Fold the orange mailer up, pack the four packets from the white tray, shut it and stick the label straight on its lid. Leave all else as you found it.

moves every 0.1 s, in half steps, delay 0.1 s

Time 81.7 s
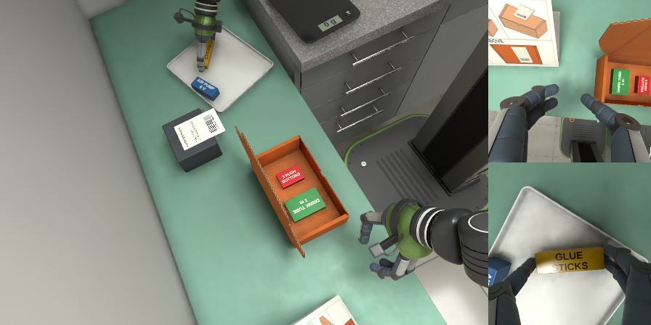C565 R446709434477597505517499598097t500443646i512557647m488557646e543633430 L537673278469594486458500591034t500526645i512476646m488475647e630645318

R502496499t500513501i500491501m500489501
R502480499i500491501
R502462499i500490501m500488501
R502440499
R503432500m500489501
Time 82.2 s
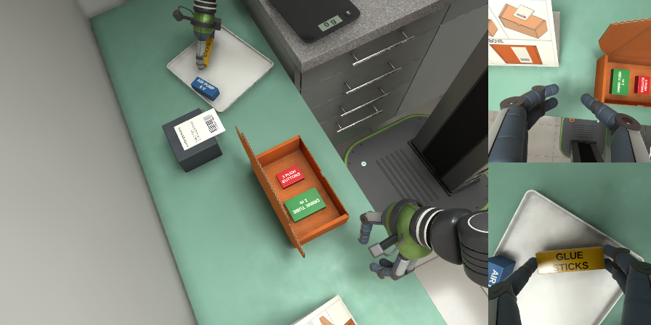C565 R445705434477597504517500598094t500445646i512556647m488556647e544634430 L537673278469594486458500591034t500526645i512476646m488475647e630645318

R503446500
hold
hold
hold
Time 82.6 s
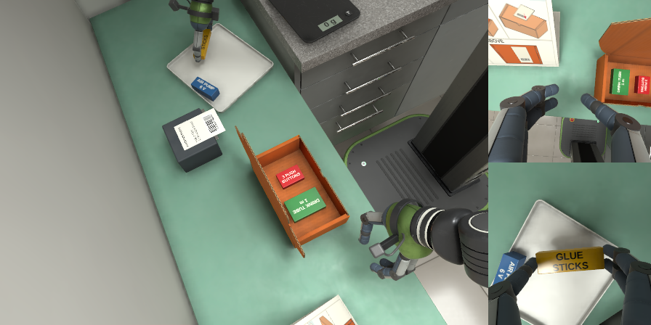C565 R446698434477597504517500598094t500445646i512556647m488556647e545635429 L537673278469594486458500591034t500526645i512476646m488475647e630645318

hold
hold
R528490461501494502500
R551484422501488502500
R571482389500484500500
